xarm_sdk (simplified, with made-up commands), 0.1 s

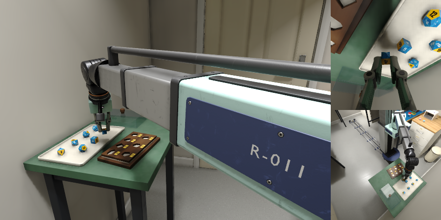R 676 -492 61, 19 -29 -94, 83 55 0, 15. Base. Camera 274 89 337, 26 -92 -31, -96 -26 -2
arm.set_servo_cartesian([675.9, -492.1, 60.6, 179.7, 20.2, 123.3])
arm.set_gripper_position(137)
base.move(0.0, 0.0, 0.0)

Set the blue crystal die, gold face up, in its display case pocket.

arm.set_servo_cartesian([634.9, -442.3, 64.9, 179.7, 20.2, 102.0])
arm.set_gripper_position(79)
base.move(-0.1, 0.0, 0.0)
